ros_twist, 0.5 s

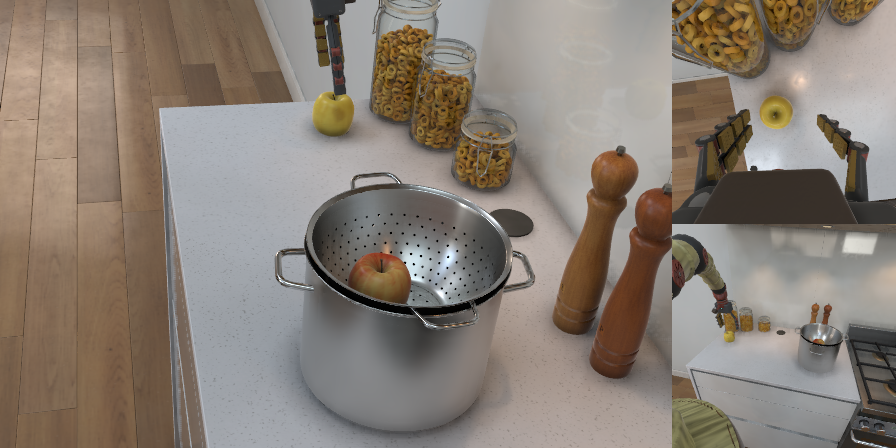R 386 783 120, 14 11 -98, 64 -77 1, 104. Camera 1129 -478 833, -40 71 -58, 84 53 7

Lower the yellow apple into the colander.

twist: {linear: {x: -0.013, y: 0.013, z: -0.039}, angular: {x: 0.00, y: 0.00, z: 0.00}}
gripper: {position: 0.104}
